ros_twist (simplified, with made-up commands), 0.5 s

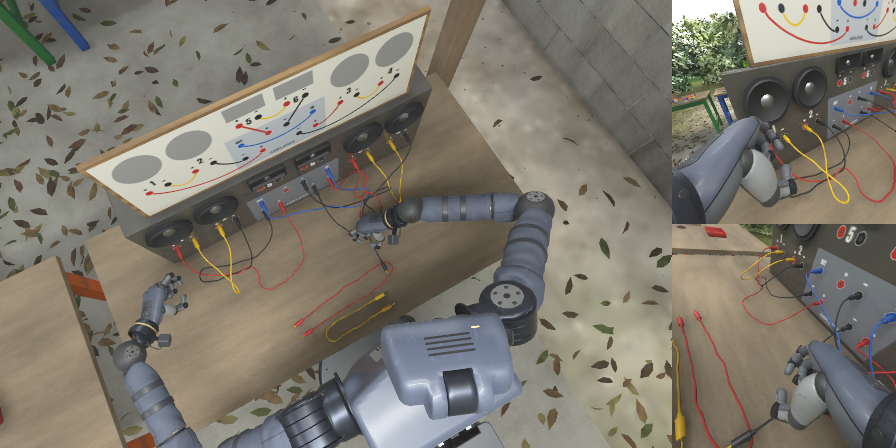R 407 -106 79, -32 25 -91, 74 66 -8, 12, tips 17 28 107, 17 66 108, 6 44 74, -10 40 66, -22 39 59. L 507 418 205, 15 -57 -81, -93 19 -31, 12, tips 17 -28 106, 17 -66 108, 7 -44 74, -10 -40 66, -21 -39 60. Base. Camera 171 118 1355, 25 -13 -96, -47 -88 0

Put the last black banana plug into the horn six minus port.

right_twist: {linear: {x: -0.064, y: -0.051, z: -0.039}, angular: {x: 0.01, y: -0.12, z: 1.09}}
right_gripper: {position: 0.012}
right_thumb: {thumb_x: 0.000, thumb_y: 0.000, thumb_z: 0.000}
right_index: {index_x: 0.000, index_y: 0.000, index_z: 0.000}
right_middle: {middle_x: 0.000, middle_y: 0.000, middle_z: 0.000}
right_ring: {ring_x: 0.000, ring_y: 0.000, ring_z: 0.000}
right_little: {little_x: 0.000, little_y: 0.000, little_z: 0.000}
left_twist: {linear: {x: 0.000, y: 0.000, z: 0.000}, angular: {x: 0.00, y: 0.00, z: 0.00}}
left_gripper: {position: 0.011}
left_thumb: {thumb_x: 0.000, thumb_y: 0.000, thumb_z: 0.000}
left_index: {index_x: 0.000, index_y: 0.000, index_z: 0.000}
left_middle: {middle_x: 0.000, middle_y: 0.000, middle_z: 0.000}
left_ring: {ring_x: 0.000, ring_y: 0.000, ring_z: 0.000}
left_little: {little_x: 0.000, little_y: 0.000, little_z: 0.000}
cmd_vel: {linear: {x: 0.000, y: 0.000}, angular: {z: 0.000}}
